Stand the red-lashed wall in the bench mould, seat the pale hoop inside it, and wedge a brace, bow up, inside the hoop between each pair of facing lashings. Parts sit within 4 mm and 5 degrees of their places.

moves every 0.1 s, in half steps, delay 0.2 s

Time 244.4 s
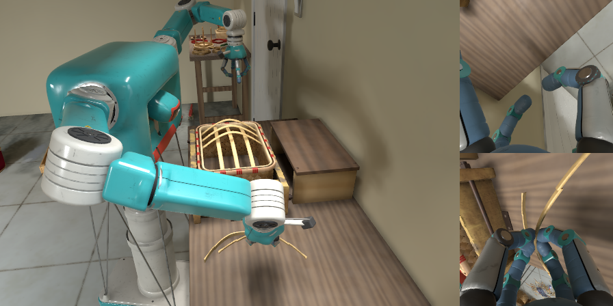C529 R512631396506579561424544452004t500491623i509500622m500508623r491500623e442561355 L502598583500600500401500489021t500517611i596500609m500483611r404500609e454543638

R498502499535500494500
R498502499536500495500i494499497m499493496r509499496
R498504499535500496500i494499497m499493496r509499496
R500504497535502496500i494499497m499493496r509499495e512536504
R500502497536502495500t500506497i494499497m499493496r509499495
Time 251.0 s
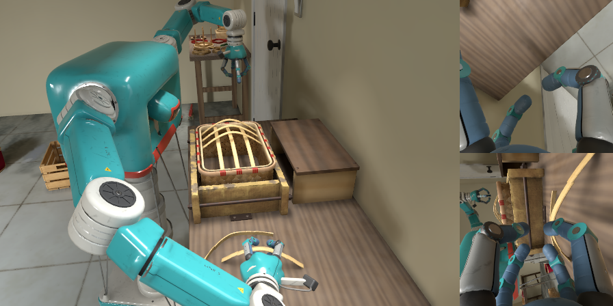C529 R511632385510534593427567484027t500480623i520500623m500521623r479500623e445580356 L502598583500600500401500489021t500517611i596500609m500483611r404500609e454543638

R500480500464498505500
R498482499464498505500
R499482502464500505500
R499482502465500504500e490454500
R499482502465500504500e493452502
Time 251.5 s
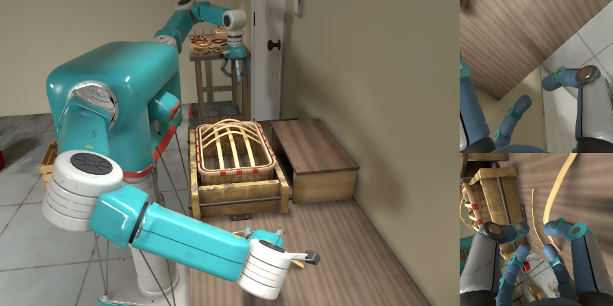C529 R511629385508565576425554462027t500480623i520500623m500521623r479500623e440566354 L502598583500600500401500489021t500517611i596500609m500483611r404500609e454543638

R499482502464500505500e495458504
R499482502462500504500e498468503
R499484502462498504500
R497482500465498504500
R499482502465500504500
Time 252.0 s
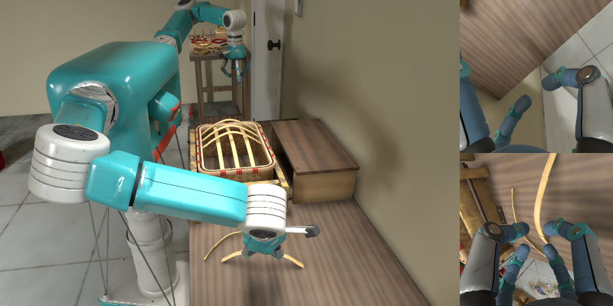C529 R511625385505587549424535446027t500480623i520500623m500521623r479500623e439556355 L502598583500600500401500489021t500517611i596500609m500483611r404500609e454543638

R499484502464500505500
R499484502464500505500
R499484502465500504500
R499484502468500503500
R500486500472500504500
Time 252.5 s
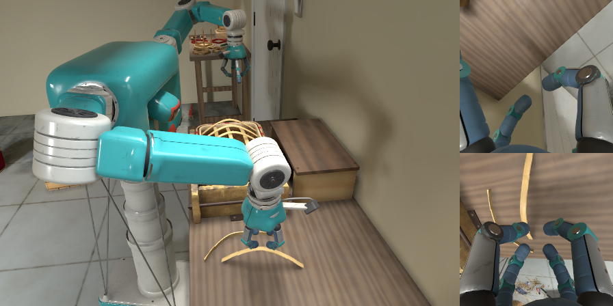C529 R511621384502599517423512438027t500480623i520500623m500521623r479500623e442550357 L502598583500600500401500489021t500517611i596500609m500483611r404500609e454543638

R500490500480500503500
R499494502486500502500
hold
hold
hold
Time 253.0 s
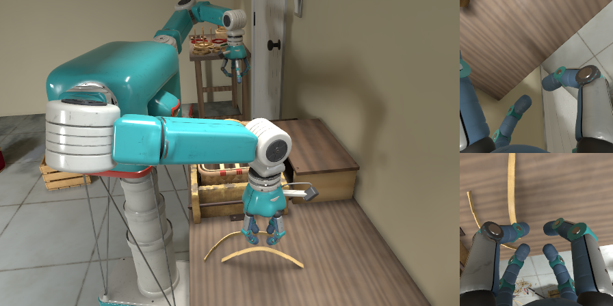C529 R511619384500600500422500437027t500480623i520500623m500521623r479500623e445548359 L502598583500600500401500489021t500517611i596500609m500483611r404500609e454543638

Rt500499501i501500500r499500500
Rt500492503i511500503m500507502r488500503
Rt500475505i534500505m500524505r463500504
Rt500463503i557500497m500541503r444500496
Rt500459498i559500487m500544498r440500484
Ri540500485m500531495r458500482
Rt500483495i520500488
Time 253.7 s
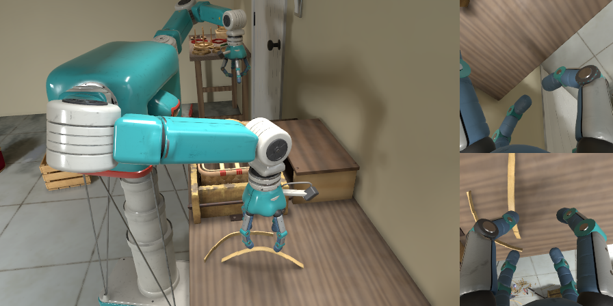C529 R511619384500600500422500437086t500450628i561500627m500549629r438500627e445548359 L502598583500600500401500489021t500517611i596500609m500483611r404500609e454543638

Ri509500494r490500493
Ri508500494r495500496
R500494500t500504500i506500495m500497499r497500497
R500482500t500514500m500489499
R499468502500498500500m500489499
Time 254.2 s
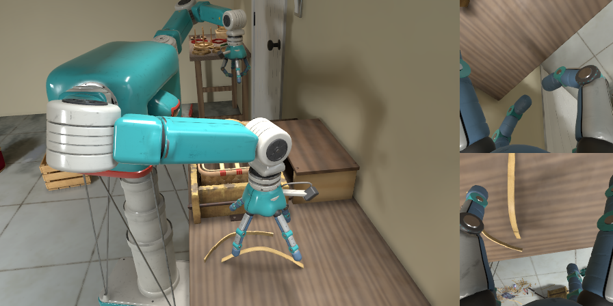C529 R511619384500600500422500437126t500427623i594500611m500572624r405500610e445548359 L502598583500600500401500489021t500517611i596500609m500483611r404500609e454543638

R498462503498488499500t500510500i502500498m500489500
R500464507500478497500t500506500m500488500
R500482513500470497500t500505500m500488500
R500504517498466496500t500505500m500489500e503496502
R499524522498464496500t500506500m500488498
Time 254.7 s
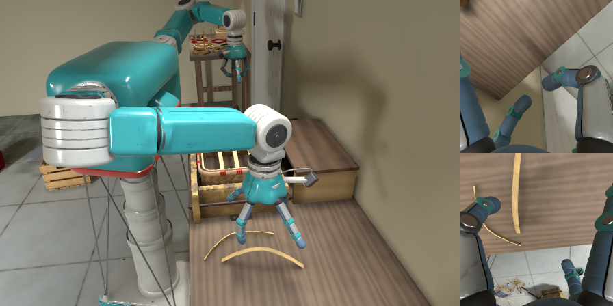C529 R511612385501600500430501428097t500443623i594500611m500554623r404500608e444546359 L502598583500600500401500489021t500517611i596500609m500483611r404500609e454543638

R500534523498464496500t500507500m500488495
R500544523498464496500t500508500m500488492
R500550523498464496500t500508499m500487490
R500556523498466496500t500508497m500489492
R500560520498466496500t500509494m500490496
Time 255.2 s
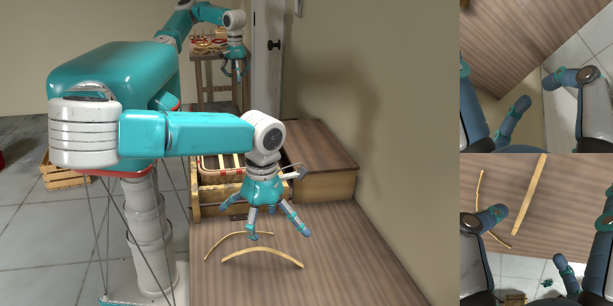C529 R511621391505600499458501409069t500454623i594500611m500536617r404500608e447549359 L502598583500600500401500489021t500517611i596500609m500483611r404500609e454543638

R499560514498468496500t500511491m500490498
R500556510498474496500t500512491m500494500
R499544504498484499500t500510494m500495500e516516505
R499532502t500507497m500495500
R499516502t500505499
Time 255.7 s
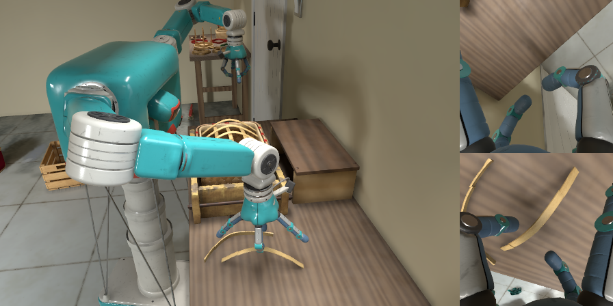C529 R512637395508600498486499401038t500470613i594500611m500522611r404500608e452555360 L502598583500600500401500489021t500517611i596500609m500483611r404500609e454543638

R497504500t500505500
Rt500505500
Rt500506500
R500496500t500505500
Rt500500499i501500499m500497499r500500501
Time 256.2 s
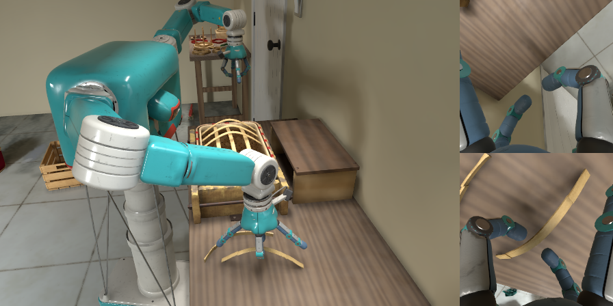C529 R512641395508600498487499401025t500479611i594500611m500518611r404500608e452556360 L502598583500600500401500489021t500517611i596500609m500483611r404500609e454543638

R500496500t500501500i502500498m500499500
Rt500501500i503500497
Rm500501500
hold
Rm500501500
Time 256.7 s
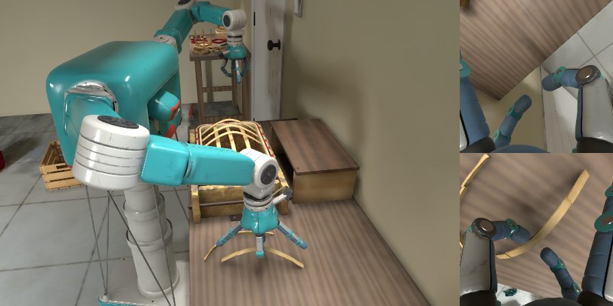C529 R512641395508600498487499401021t500483611i594500611m500517611r404500609e452556360 L502598583500600500401500489021t500517611i596500609m500483611r404500609e454543638

hold
R500500500499500494500
R497506500500500487500
R496510499498500486500t500505500i502500498m500495500
R498506499497500490500
R500502500499500494500t500505500m500495500
Rt500505500m500495500
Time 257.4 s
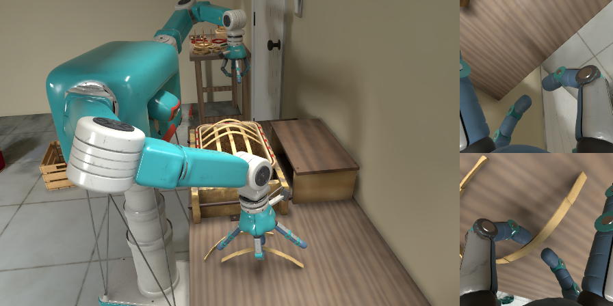C529 R512642395516599497487499401017t500485611i594500611m500515611r404500609e450557359 L502598583500600500401500489021t500517611i596500609m500483611r404500609e454543638

Rt500505500i503500497m500495500
Rt500503500m500497500
R499498502t500502498i503500498m500496497
Rt500502496i501500499m500494495r502500502
Rt500504496i499500501m500493495r503500503
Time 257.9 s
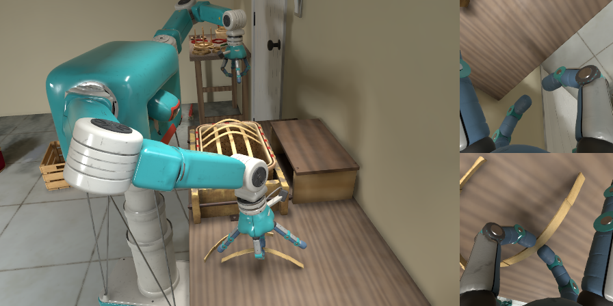C529 R512642395518598497487500401008t500490612i593500611m500511612r404500609e450557359 L502598583500600500401500489021t500517611i596500609m500483611r404500609e454543638

Rt500504498i497500502m500494497r504500503
Ri496500503m500494497r503500503
R497500500t500505498m500493496r503500503
Rt500505497i495500504m500492495r505500504
Rt500506497i494500504m500491494r504500503
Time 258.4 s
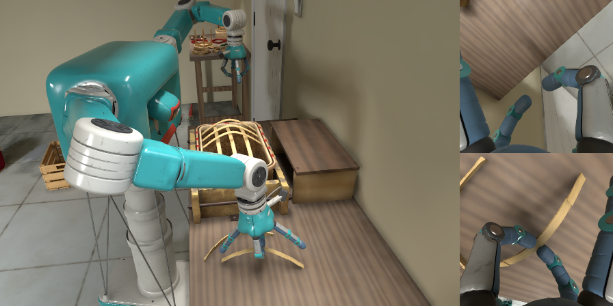C529 R512643395518598497487500401006t500491611i590500613m500510611r408500612e450557359 L502598583500600500401500489021t500517611i596500609m500483611r404500609e454543638

Rt500506496m500490493
Ri496500502m500489493r501500501
R498498499t500507495i495500503m500488492r501500500
R499484502i494500503r501500500
R498466506500498500500
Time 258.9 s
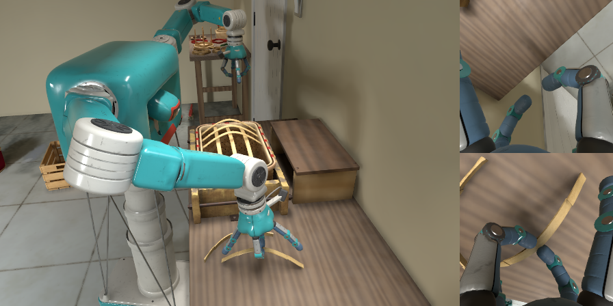C529 R512643395518598497487500401006t500491611i583500618m500510611r414500617e450557359 L502598583500600500401500489021t500517611i596500609m500483611r404500609e454543638

R496446519500496503500i495500502r505500503
R492432537499494504500
R489426562499494504500i497500502r506500503
R487428578501494506500e526466522
R485434586500494507500
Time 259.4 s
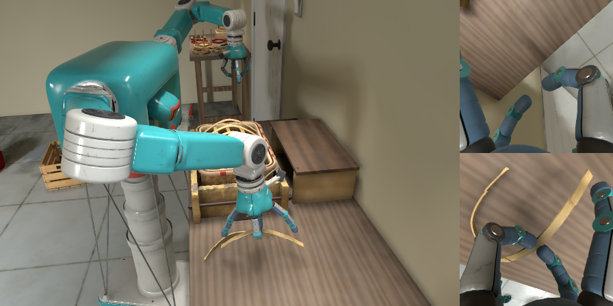C529 R510628403515599498491499400006t500491611i577500621m500510611r420500620e450551360 L502598583500600500401500489021t500517611i596500609m500483611r404500609e454543638

R483440590498492506500r503500501
R482444594501492506500
R482446597501494506500
R482450597501494506500
R481454598501494506500e552470557
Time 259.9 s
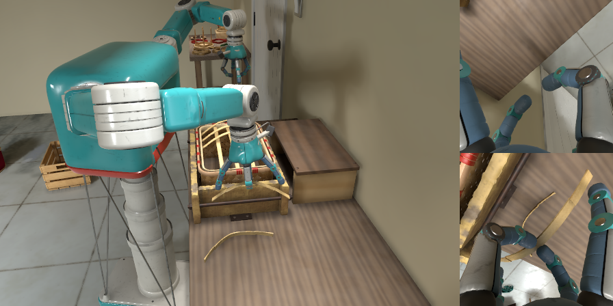C529 R505612428510599498497498400006t500491611i576500622m500510611r424500621e462544370 L502598583500600500401500489021t500517611i596500609m500483611r404500609e454543638

R480460600501494506500e553468565
R481462601501492506500
R482468604501492506500
R480478603501492506500
R482490594501492506500
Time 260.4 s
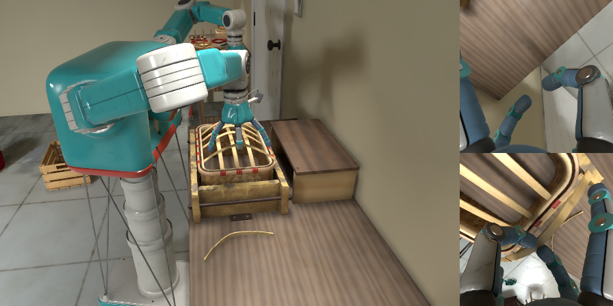C529 R500602456505600499504498400006t500491611i576500622m500510611r424500621e476536388 L502598583500600500401500489021t500517611i596500609m500483611r404500609e454543638

R485504576501492506500
R490516550502494504500
R495522526
R497514510502498501500
hold
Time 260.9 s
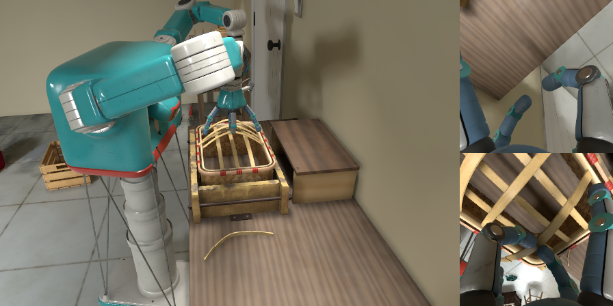C529 R497605474501600499510499400006t500491611i576500622m500510611r424500621e485538404 L502598583500600500401500489021t500517611i596500609m500483611r404500609e454543638

R498498499
Re497494500
hold
hold
R499510502
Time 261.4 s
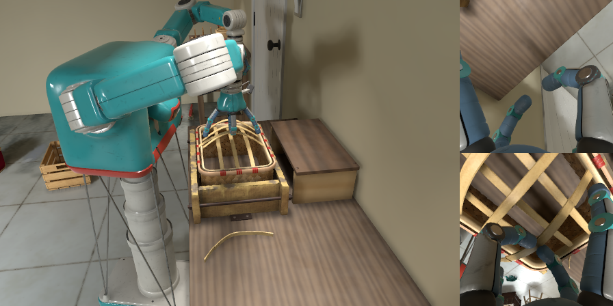C529 R497605474500600500510500401006t500491611i576500622m500510611r424500621e485537404 L502598583500600500401500489021t500517611i596500609m500483611r404500609e454543638

R498520503497500500500
R499520502
R500514500
R503506500
R506500502
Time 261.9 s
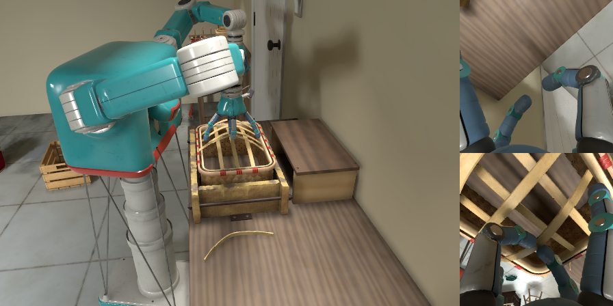C529 R497610474500600498510499401006t500491611i576500622m500510611r424500621e486539405 L502598583500600500401500489021t500517611i596500609m500483611r404500609e454543638

R506496502501500486500
R503496500503502472500
R503496500502500477500
R506498502501500486500
R504504501501500486500
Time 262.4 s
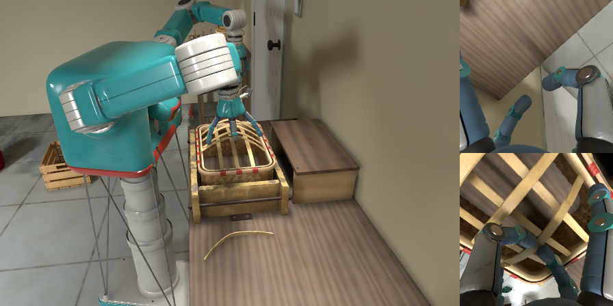C529 R498610474514599500510499401006t500491611i576500622m500510611r424500621e485537405 L502598583500600500401500489021t500517611i596500609m500483611r404500609e454543638

R500506500502500484500
R496506499502500487500
R496506499502500491500t500506496m500488491
R496504499
R496500499500500500500
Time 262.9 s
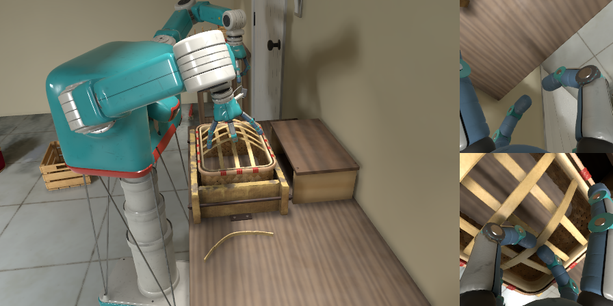C529 R498611475524597502510499401006t500491611i576500622m500510611r423500621e485537405 L502598583500600500401500489021t500517611i596500609m500483611r404500609e454543638

hold
R500498500
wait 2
Rt500503498m500493496
Rt500500499m500499500r501500500
Rt500498500m500502500r499500500
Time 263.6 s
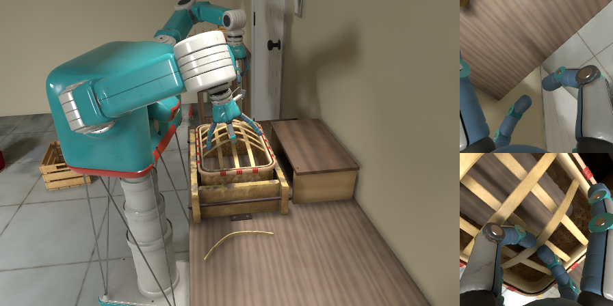C529 R498612474524597502510499401006t500491612i576500622m500510611r424500621e485537405 L502598583500600500401500489021t500517611i596500609m500483611r404500609e454543638

Rt500497500m500503500r499500500
Rt500496500m500505500
Rt500494500i506500497m500506500r495500497
Ri512500493r489500493
Rr487500492
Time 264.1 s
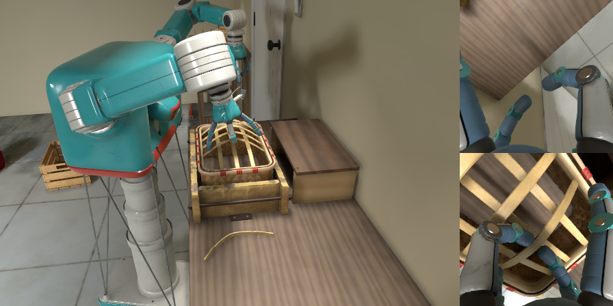C529 R498612474524597502510499401015t500486612i577500622m500514611r422500621e485537405 L502598583500600500401500489021t500517611i596500609m500483611r404500609e454543638

Ri511500493r488500492
Ri511500492r491500493
R498490499
R498474499499500502500i505500495r496500497
R501462496498500506500r498500499
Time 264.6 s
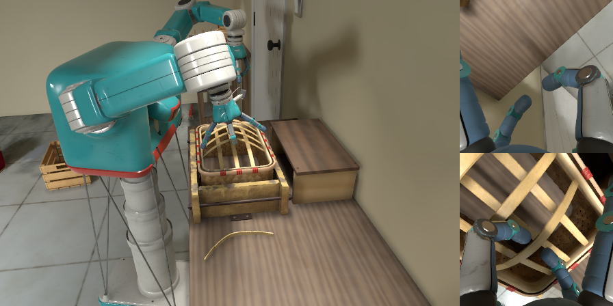C529 R498611474524597502510499401021t500483611i593500611m500517611r406500610e485537405 L502598583500600500401500489021t500517611i596500609m500483611r404500609e454543638

R503456490498500516500i502500498
R502458484499500524500r499500500
R503462480500500527500e489494482
R502468484500500523500
R500476490498500516500
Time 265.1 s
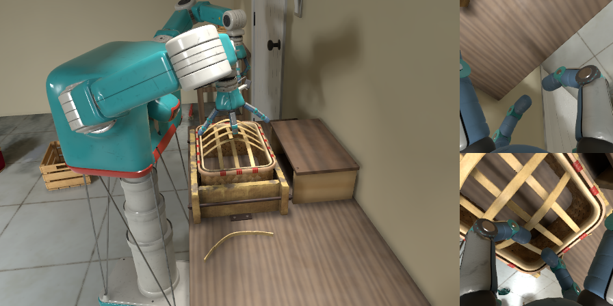C529 R498601471508600500510499401021t500483612i596500608m500517611r404500609e482534401 L502598583500600500401500489021t500517611i596500609m500483611r404500609e454543638

R499486494498500509500
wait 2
R498498499500500500500
hold
Rt500498502i499500502m500502502r499500500
Rt500486510i493500506m500514510r505500504
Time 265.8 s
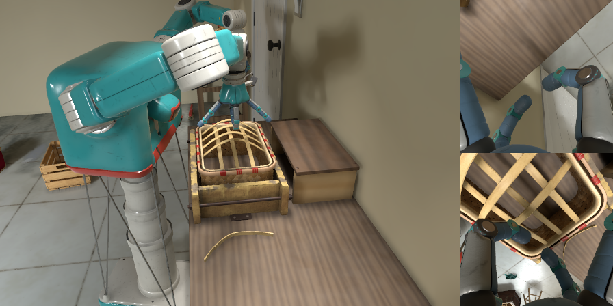C529 R498598469500600500510500401021t500483612i596500608m500517611r405500610e481534400 L502598583500600500401500489021t500517611i596500609m500483611r404500609e454543638

Rt500469513i485500511m500534514r514500509
Rt500454510i479500513m500548510r519500512
Rt500462503i484500509m500542502r517500510
Rt500474498m500526497r511500506
Ri498500500
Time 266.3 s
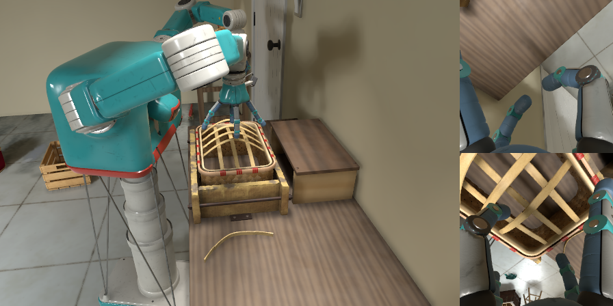C529 R498598469500600500510500401109t500439626i575500623m500562626r421500621e481534400 L502598583500600500401500489021t500517611i596500609m500483611r404500609e454543638

Ri502500498
Ri503500497
R499494494t500508499i495500497m500492500r509500500
R499488484t500512500i491500498m500488500r513500500
R495490466500502500500t500511500m500489500
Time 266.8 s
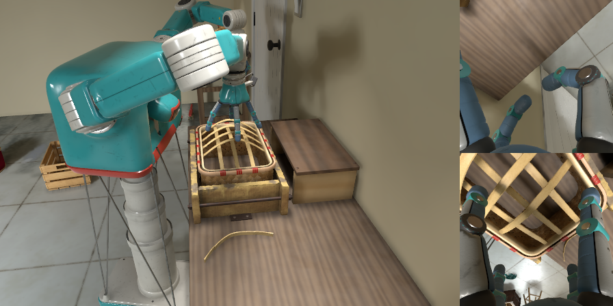C529 R499598469500600500510500401126t500429624i568500625m500570624r429500624e481534399 L502598583500600500401500489021t500517611i596500609m500483611r404500609e454543638

R492504447500506500500t500509499i492500498m500490499r510500499
R491520428500510500500t500507499i491500499m500490499r511500499
R493532417500514500500t500505500i490500500m500489500r511500500
R491540413500518500500t500505500i488500500m500488500r512500500
R491544413500520500500t500507500i488500500m500488500r513500500e453520437
